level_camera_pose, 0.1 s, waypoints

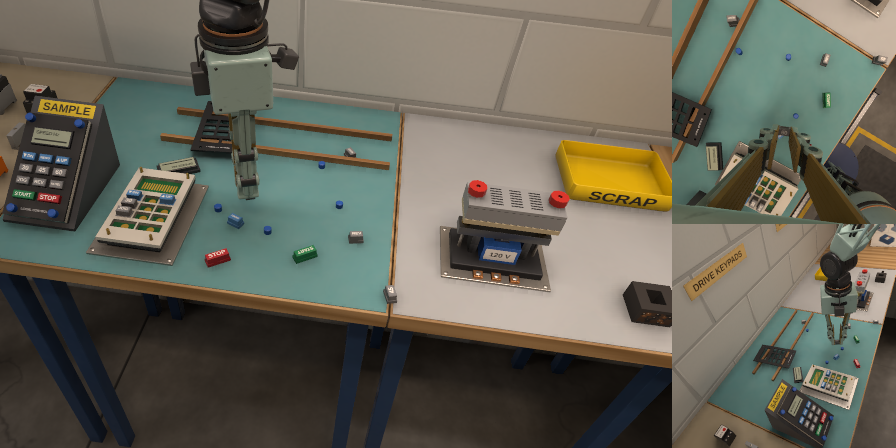R -110 568 674, 1 100 0, 26 0 -97, 21. Camera 669, 5 70 71, 100 -6 0
R473642418501600500526500403021

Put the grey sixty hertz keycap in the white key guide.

R464642419500600500557499418016
